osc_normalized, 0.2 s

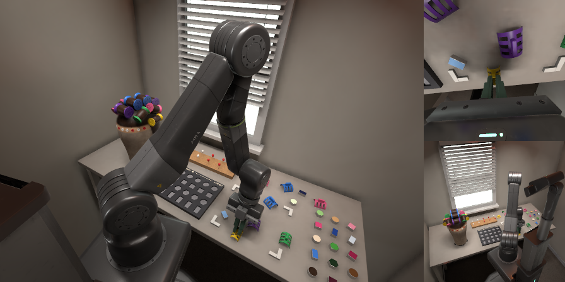R 226 -277 31, -25 8 -96, -28 -96 0, 6. Base. Camera -203 -259 672, 81 19 -56, 26 -96 6

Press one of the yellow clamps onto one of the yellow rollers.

[0.000, 0.000, 0.034, 0.000, 0.000, 0.000, 1.00, 0.000, 0.000, 0.000]
